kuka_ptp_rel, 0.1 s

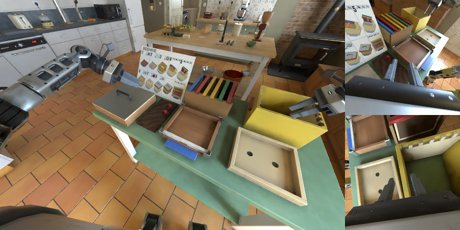R joints 57 51 -27 54 -98 98 -74, 534 -430 184, 20 48 -86, 92 -39 -1, 44. L joints 65 52 -54 68 -58 76 -69, 557 247 242, 19 -82 -55, -97 -23 1, 30. Torso joints 440. Base. Head 9 46. Camera 120 13 514, 69 11 -72, 15 -99 0

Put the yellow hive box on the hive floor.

R: PTP_REL {A1 0.05, A2 -0.04, A3 -0.04, A4 -0.04, A5 -0.03, A6 -0.01, A7 0.01}
L: PTP_REL {A1 0.03, A2 0.01, A3 0.03, A4 -0.14, A5 0.04, A6 0.13, A7 -0.08}
